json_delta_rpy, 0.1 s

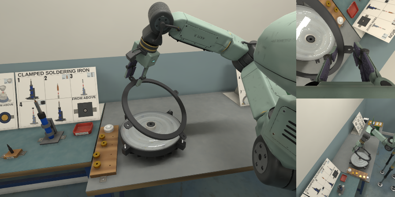R 629 306 284, 39 35 -85, 63 57 52, 45. Base. Camera 51 324 493, 88 -11 -47, -14 -99 -4

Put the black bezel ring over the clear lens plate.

{"arm": {"position": {"x": 4.0, "y": 3.2, "z": -7.0}, "rotation": {"roll": -1.1, "pitch": 1.2, "yaw": 0.1}, "grip": 0.26}}
